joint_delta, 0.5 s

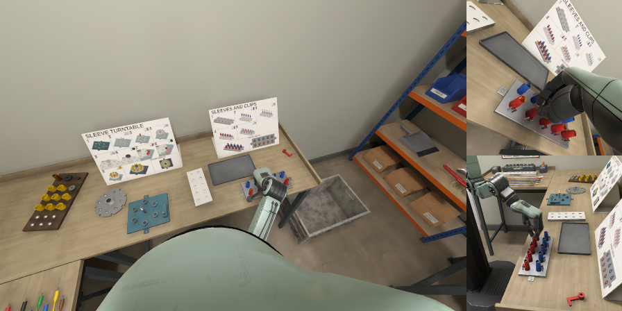R joints 44 -1 112 20 -73 -42, 476 -283 81, 6 -16 -98, 99 -8 7, 0, tips 20 47 149, 31 65 150, 8 63 150, -13 49 74. Torso joints 761. Base. Head -17 52. Camera 102 -22 884, 59 -18 -79, -29 -96 0

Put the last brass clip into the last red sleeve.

R545542450575435505501t500502499i500499500m500498499r500499500 B500500500
